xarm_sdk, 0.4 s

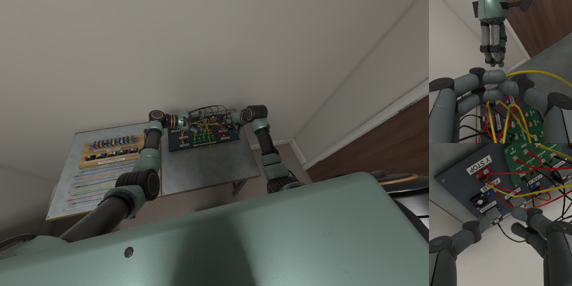R 601 -216 171, 52 21 -83, 29 87 40, 26, tips 0 -22 146, 12 21 147, -12 21 146. L 585 -70 232, 0 -95 -31, -77 20 -61, 0, tips 0 6 130, 12 -3 130, -12 -3 131. Base. Camera 122 -5 812, 49 -12 -86, -22 -98 1
right.set_servo_cartesian([600.6, -215.8, 170.9, 154.3, 22.8, 150.7])
right.set_gripper_position(175)
right.move_thumb(0.0, -21.9, 145.5)
right.move_index(11.5, 21.2, 146.9)
right.move_middle(-11.5, 21.0, 146.5)
left.set_servo_cartesian([585.4, -70.4, 232.2, -116.8, -46.8, -159.6])
left.set_gripper_position(0)
left.move_thumb(0.0, 5.5, 129.8)
left.move_index(11.5, -2.5, 130.4)
left.move_middle(-11.5, -2.7, 130.8)
base.move(0.0, 0.0, 0.0)

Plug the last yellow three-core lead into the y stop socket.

right.set_servo_cartesian([598.7, -224.1, 169.9, 153.9, 22.6, 150.5])
right.set_gripper_position(176)
right.move_thumb(0.0, -22.0, 145.5)
right.move_index(11.5, 20.6, 146.8)
right.move_middle(-11.5, 21.1, 146.4)
left.set_servo_cartesian([583.5, -79.1, 232.4, -117.3, -46.6, -159.3])
left.move_thumb(0.0, -8.8, 118.4)
left.move_index(11.5, 9.2, 122.5)
left.move_middle(-11.5, 9.2, 121.8)
base.move(-15.8, -79.8, 0.1)
